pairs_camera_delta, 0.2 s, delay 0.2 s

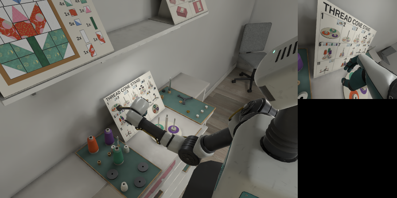R -62 124 1133, 0 80 61, -5 -61 79, 25, tips 15 27 124, 23 67 125, 7 67 126, -10 40 66, -21 39 59. Base. Camera 941, 1 -80 -61

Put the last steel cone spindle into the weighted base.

position x=-85 y=+33 z=-47 rotation rx=+0.0 ry=-2.6 rz=-1.6 thumb thumb_x=+0 thumb_y=+0 thumb_z=+0 index index_x=+0 index_y=+0 index_z=+0 middle middle_x=+0 middle_y=-1 middle_z=+0 ring ring_x=+0 ring_y=+0 ring_z=+0 little little_x=+0 little_y=+0 little_z=+0 | base forward=+0 left=+0 turn_left=+0.0
